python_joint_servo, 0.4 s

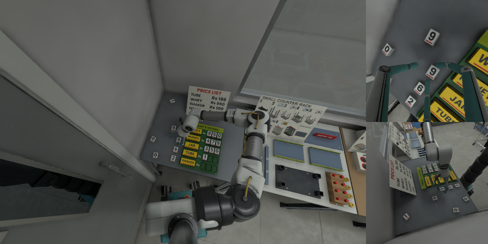R joints 80 37 -111 97 -98 46 -10, 481 -17 41, 9 31 -95, -29 -90 -32, 56, tips 0 -34 200, 29 17 199, -29 18 199. Torso joints 449. Base. Camera 44 -15 1154, 45 -5 -89, -12 -99 0
arm.servo_j([1.404, 0.638, -1.932, 1.685, -1.715, 0.809, -0.175])
arm.gripper.move(0.056)
arm.move_thumb(0.000, -0.034, 0.200)
arm.move_index(0.029, 0.017, 0.199)
arm.move_middle(-0.029, 0.018, 0.199)
torso.move(0.449)
base.move(0.000, 0.000, 0.000)

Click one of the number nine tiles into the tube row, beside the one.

arm.servo_j([1.396, 0.635, -1.933, 1.679, -1.723, 0.801, -0.174])
arm.move_index(0.030, 0.017, 0.200)
